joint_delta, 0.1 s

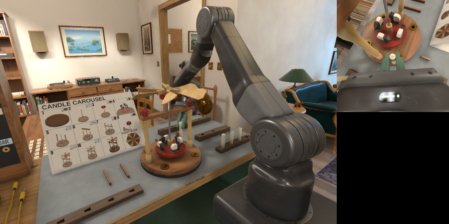R joints 10 52 71 31 87 -139, 536 -22 986, -33 58 -74, 88 48 0, 15. Torso joints 531. Base. Camera -129 443 1319, 82 -49 -31, -53 -85 -4

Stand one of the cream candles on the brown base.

R472505490510494512485 B500500500
